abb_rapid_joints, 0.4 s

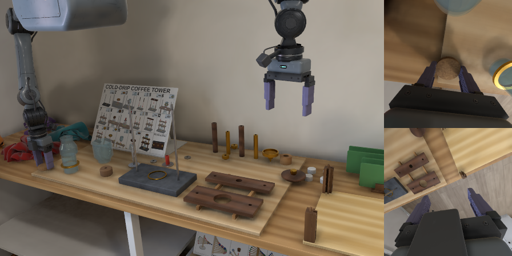R joints -22 107 -11 123 -53 -3 123, 303 -461 346, 0 0 -100, 0 -100 0, 94. L joints 23 70 -123 89 9 -18 -67, 26 483 31, 0 0 -100, 25 -97 0, 55. Torso joints 734. Base. Camera -488 -912 611, 66 67 -33, 70 -72 -7
T_ROB_R: MoveAbsJ [-21.7,107.1,-10.9,122.7,-53.4,-3.2,123.3], vmax, fine, tool0;
T_ROB_R: g_MoveTo 94.0;
T_ROB_L: MoveAbsJ [22.7,69.9,-122.6,89.3,8.6,-17.9,-67.5], vmax, fine, tool0;
T_ROB_L: g_MoveTo 55.3;
Set_torso [734.3];
Set_base [0.0,0.0,0.0];

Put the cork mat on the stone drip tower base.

T_ROB_L: MoveAbsJ [28.4,79.2,-120.8,102.9,2.2,-22.6,-73.8], vmax, fine, tool0;
T_ROB_L: g_MoveTo 45.3;
Set_base [-0.1,0.1,0.0];
